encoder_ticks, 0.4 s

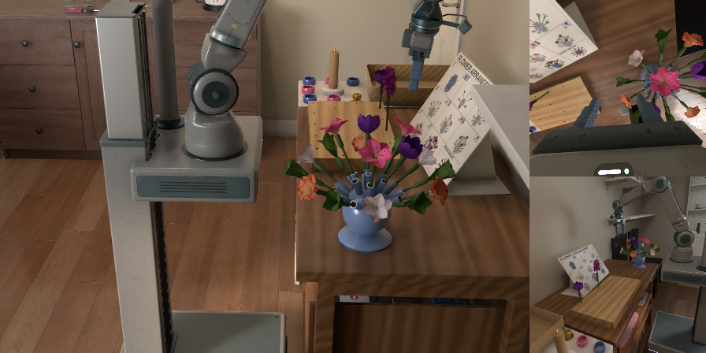R joints -13 20 -18 94 8 72 7, 539 -6 344, -8 3 -100, -25 -97 -1, 68. Torso joints 530. Base. Camera 242 -1600 889, -3 89 -45, 100 4 0
1905,2274,1842,3115,2138,2869,2131,68,530,0,0,2048

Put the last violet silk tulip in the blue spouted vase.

1833,2277,1913,3103,2139,2840,2107,68,530,0,0,2048
